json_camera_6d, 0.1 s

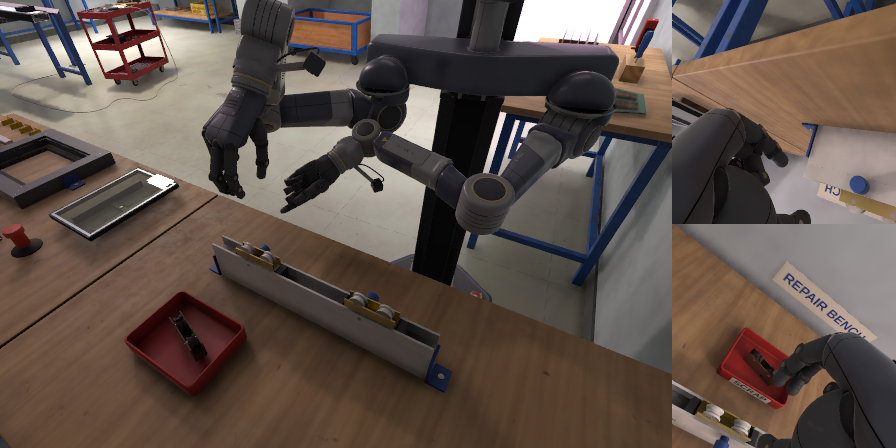R -142 -73 577, 3 77 64, -53 55 -64, 44, tips 15 18 124, 24 76 125, 6 76 125, -10 40 66, -21 39 60. L -97 -42 775, -55 53 -65, 59 -31 -75, 27, tips 15 -18 124, 15 -76 126, 6 -44 75, -10 -40 66, -22 -39 60. Base. Camera 575, -2 -76 -65
{"right": {"position": [-0.142, -0.073, 0.577], "rotation": [0.847, 0.322, -0.423, -0.531, 0.551, -0.644], "gripper": 0.044, "thumb": [0.015, 0.018, 0.124], "index": [0.024, 0.076, 0.125], "middle": [0.006, 0.076, 0.125], "ring": [-0.010, 0.040, 0.066], "little": [-0.021, 0.039, 0.060]}, "left": {"position": [-0.097, -0.042, 0.775], "rotation": [0.597, 0.790, 0.139, 0.588, -0.312, -0.747], "gripper": 0.027, "thumb": [0.015, -0.018, 0.124], "index": [0.015, -0.076, 0.126], "middle": [0.006, -0.044, 0.075], "ring": [-0.010, -0.040, 0.066], "little": [-0.022, -0.039, 0.060]}, "base": [0.000, 0.000, 0.000]}

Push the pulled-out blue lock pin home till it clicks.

{"done": true}
